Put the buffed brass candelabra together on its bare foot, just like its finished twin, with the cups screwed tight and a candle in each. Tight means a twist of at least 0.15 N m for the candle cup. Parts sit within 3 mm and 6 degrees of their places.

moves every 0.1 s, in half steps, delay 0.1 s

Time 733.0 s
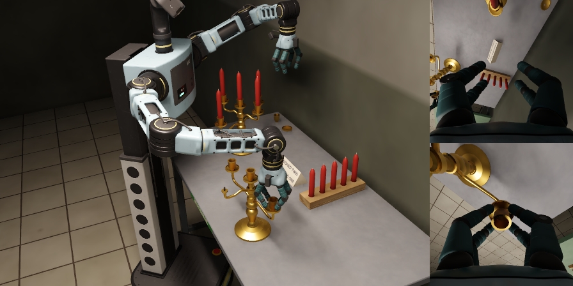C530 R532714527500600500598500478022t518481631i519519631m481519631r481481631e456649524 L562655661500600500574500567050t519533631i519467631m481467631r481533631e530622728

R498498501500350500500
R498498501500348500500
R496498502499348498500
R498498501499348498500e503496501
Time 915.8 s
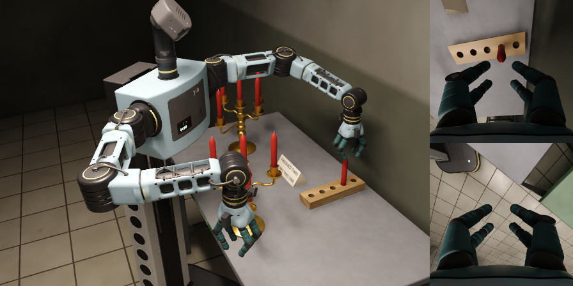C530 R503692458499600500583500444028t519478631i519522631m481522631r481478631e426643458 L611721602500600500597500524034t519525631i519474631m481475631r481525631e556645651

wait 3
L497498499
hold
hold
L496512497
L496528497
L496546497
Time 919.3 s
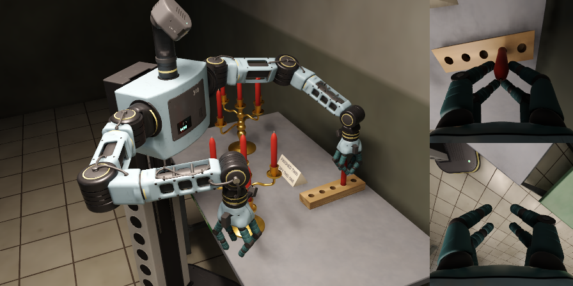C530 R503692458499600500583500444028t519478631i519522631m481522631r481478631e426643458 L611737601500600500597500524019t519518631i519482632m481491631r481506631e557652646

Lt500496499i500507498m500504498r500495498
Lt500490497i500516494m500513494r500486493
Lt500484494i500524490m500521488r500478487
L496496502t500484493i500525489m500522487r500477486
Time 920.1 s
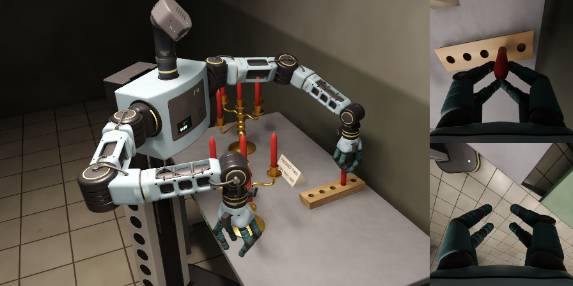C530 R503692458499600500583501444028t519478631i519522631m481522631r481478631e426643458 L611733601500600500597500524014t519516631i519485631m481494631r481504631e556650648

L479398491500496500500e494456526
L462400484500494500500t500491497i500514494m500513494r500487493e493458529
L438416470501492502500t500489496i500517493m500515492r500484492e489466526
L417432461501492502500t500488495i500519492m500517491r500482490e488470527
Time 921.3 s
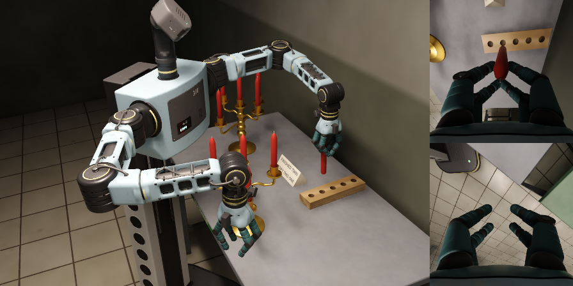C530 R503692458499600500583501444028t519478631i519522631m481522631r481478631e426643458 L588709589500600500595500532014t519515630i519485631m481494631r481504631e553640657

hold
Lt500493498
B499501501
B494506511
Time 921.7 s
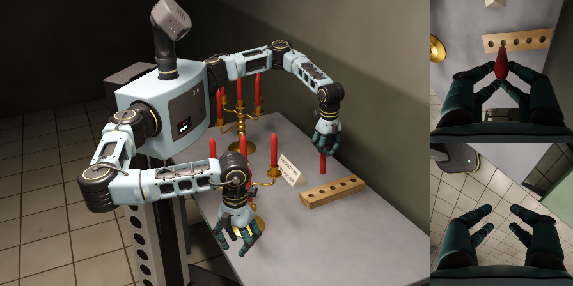C530 R503692458499600500583501444028t519478631i519522631m481522631r481478631e426643458 L588709589500600500595500532015t519516631i519485631m481493631r481504631e553640657

B485514528
B475523546
B469529556
B468531558
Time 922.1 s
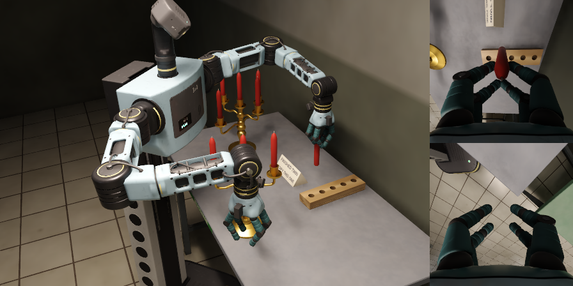C530 R513693476499600500588501453028t519478631i519522631m481522631r481478631e437643468 L583709616500600500590500543015t519516631i519485631m481493631r481504631e541640680

B472527551
B481518535
B492508516
hold
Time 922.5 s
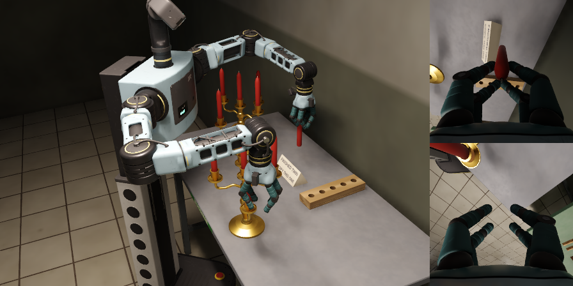C530 R521691498500600499593500463028t519478631i519522631m481522631r481478631e447643480 L576709644500600499585501552015t519516631i519485631m481493631r481504631e528640700

hold
hold
hold
hold
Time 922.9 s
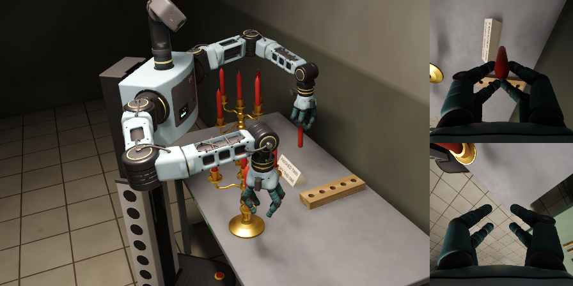C530 R522693495499600500593501463028t519478631i519522631m481522631r481478631e447643479 L577709641500600500585500552015t519516631i519485631m481493631r481504631e528640700

hold
hold
hold
hold
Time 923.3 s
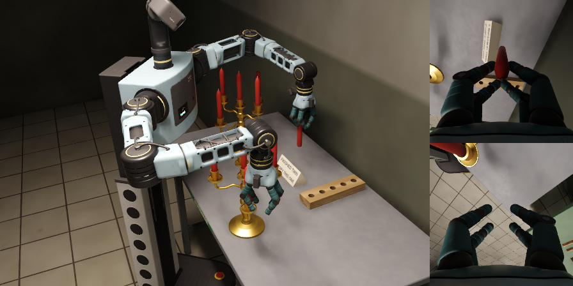C530 R522692495499600500593501463028t519478631i519522631m481522631r481478631e447643479 L576709642500600500585500552015t519516631i519485631m481493631r481504631e528640700

hold
hold
hold
hold
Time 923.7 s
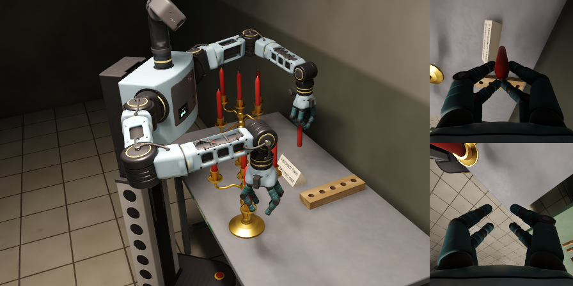C530 R521692496500600500593500463028t519478631i519522631m481522631r481478631e447643479 L576709642500600500585500552015t519516631i519485631m481493631r481504631e528640700

L485490490
L469482476
L442464457
L420452437
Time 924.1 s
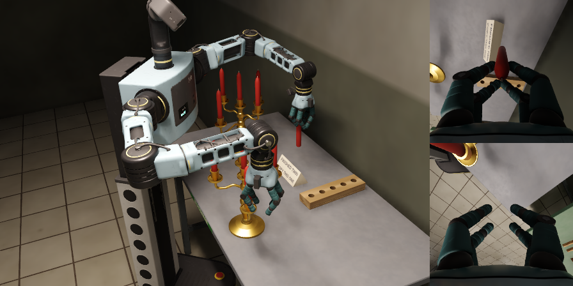C530 R522692496499600500593501463028t519478631i519522631m481522631r481478631e447643479 L573706639500600500585500552015t519516631i519485631m481493631r481504631e528639700

L403442423500498500500t500491497i500513495m500512495r500488494
L395438416t500490496i500515494m500514493r500485492
L391434414t500488496i500518493m500516492r500483491e518466467
L388434413t500487495i500520491m500518490r500481489
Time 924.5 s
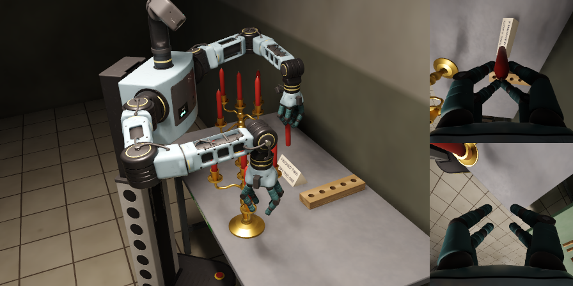C530 R521692495499600500593501463028t519478631i519522631m481522631r481478631e447643479 L558698627501600500585499553014t519516631i519485631m481493631r481504631e529636698

L387434414499498503500t500486494i500522489m500521488r500479487
L387434414t500484494i500525488m500523487r500477486
L387434414499498503500
L388434413
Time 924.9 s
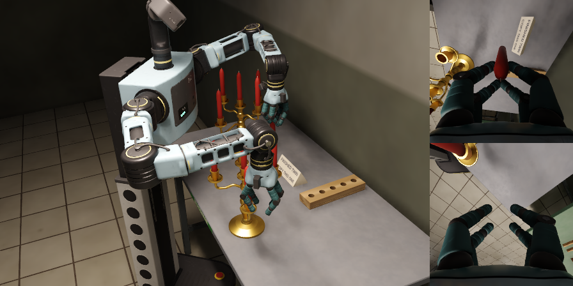C530 R521692495499600500593501463028t519478631i519522631m481522631r481478631e447644479 L542688614501600500584499554013t519515631i519485631m481493631r481504631e533630690

L386434412e525450409
L386438412499498503500e519446403
L388450413
L395466421
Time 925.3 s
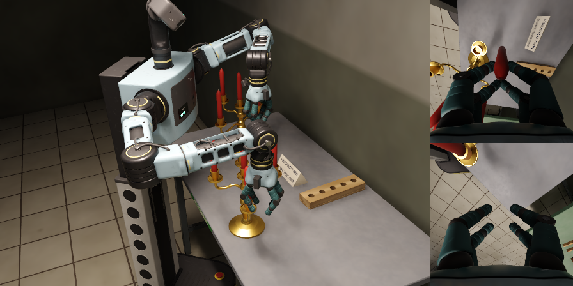C530 R522692495499600500593500463028t519478631i519522631m481522631r481478631e447643479 L525678600500600500584499554013t519515631i519485631m481493631r481504631e537622676

L418490438
L443510458
L468516479498500501500
hold
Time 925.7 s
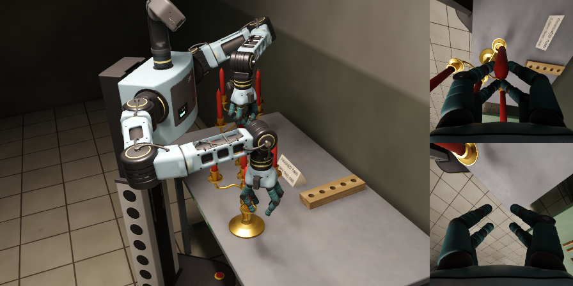C530 R521692495499600500593501463028t519478631i519522631m481522631r481478631e447643479 L515678592500600501584500555013t519515631i519485631m481493631r481504631e538620665

Lt500487494i500521490m500519489r500480488
Lt500492497i500514494m500512494r500487493
Lt500494498i500512496m500510496r500490495
hold
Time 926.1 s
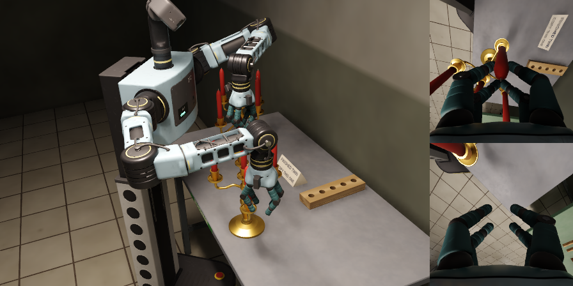C530 R521692495500600500593500463028t519478631i519522631m481522631r481478631e447643479 L514678591500600500584500555014t519516631i519485631m481493631r481504631e538620664

Lm500511495
Li500512495
hold
hold
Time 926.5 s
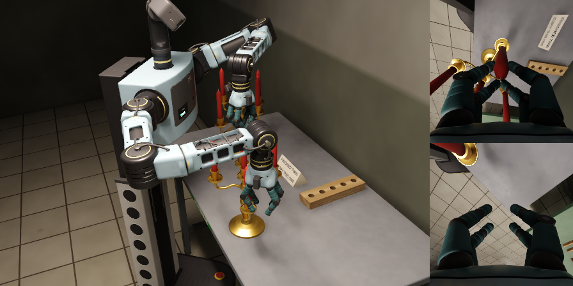C530 R521692495499600500593500463028t519478631i519522631m481522631r481478631e447643479 L514678591500600500584500555014t519516631i519485631m481493631r481504631e538620664

hold
hold
L497500504
L498500505
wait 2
L499500503
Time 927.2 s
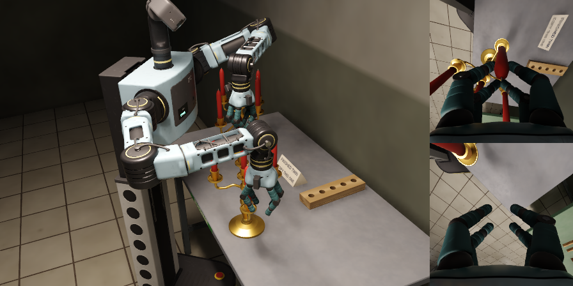C530 R521692495499600500593500463028t519478631i519522631m481522631r481478631e447643479 L514679592500600500584500555014t519516631i519485631m481493631r481504631e538620664

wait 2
L502504499501500502500
L504512498502500504500
L504524498
L502532499
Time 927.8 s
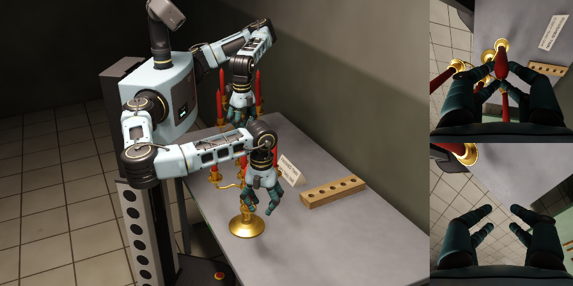C530 R521692495500600500593500463028t519478631i519522631m481522631r481478631e447643479 L515680591498600501584501555014t519516631i519485631m481493631r481504631e538621663

L501534502
L499532503
L499528503e504510498
L499528503e503508496
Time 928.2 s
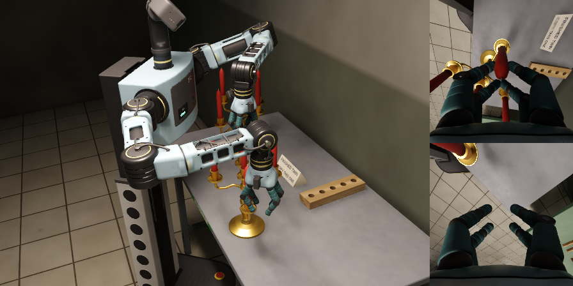C530 R521692495500600500593500463028t519478631i519522631m481522631r481478631e447643479 L515685591498600501584501555014t519516631i519485631m481493631r481504631e539623663

L499526503e503508496
L497524504e503510496
L497516504e502506499
hold
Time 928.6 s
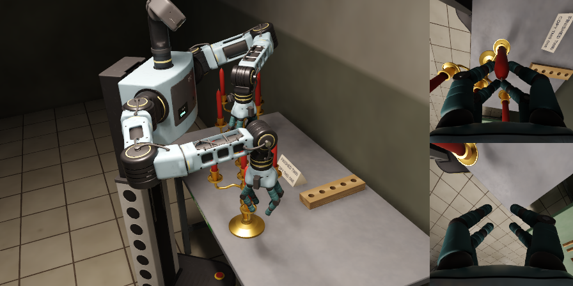C530 R521692495500600500593500463028t519478631i519522631m481522631r481478631e447643479 L515689591498600501584501555014t519516631i519485631m481493631r481504631e540624662

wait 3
Lt500496499i500506498m500506498r500494498
Lt500501500i500501500m500501500r500501500
Lt500502500i500498500m500498500r500502500
Lt500504500i500496500m500496500r500504500
Lt500510500i500490500m500485500r500515500
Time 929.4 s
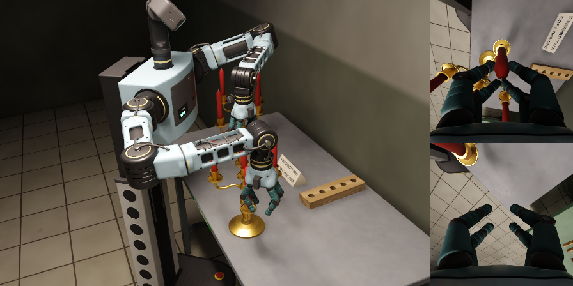C530 R521692495500600500593500463028t519478631i519522631m481522631r481478631e447643479 L515690591498600501584501555018t519518631i519483631m481491631r481506631e540624663

Lt500510500i500490500m500484500r500518500
Lt500504500i500495500
Lt500499500
hold
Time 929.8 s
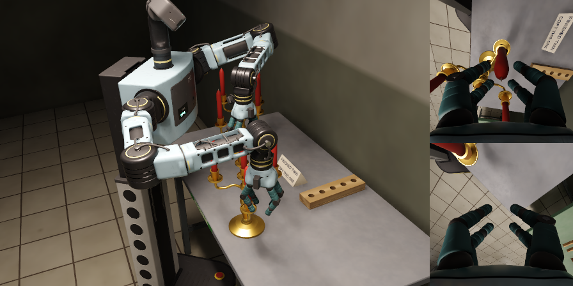C530 R521692495499600500593500463028t519478631i519522631m481522631r481478631e447643479 L515690591498600501584501555036t519527631i519475631m481476631r481523632e540624663

hold
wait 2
L499484503t500511500i500489500m500489500r500512500
L499464503t500523500i500477500m500477500r500523500
L499438503t500533500i500467500m500467500r500533500
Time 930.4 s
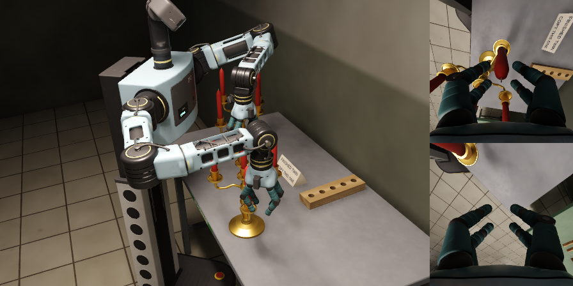C530 R521692495499600500593501463028t519478631i519522631m481522631r481478631e447643479 L515689591498600501584501555045t519531632i519470632m481470632r481530632e539624663

L499420503t500527500i500468499m500468499r500532499
L499416510t500519499
L500420521e486468524
L504418541
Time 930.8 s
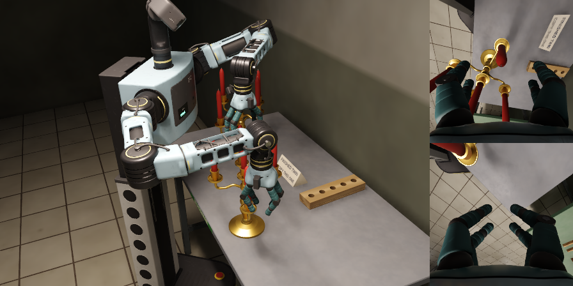C530 R521692495499600500593500463028t519478631i519522631m481522631r481478631e447643479 L515677591498600501584501555111t519564632i519436631m481436631r481564631e538620665

L510412560m500499500
L518404574499500498500
L525404578
L526418568
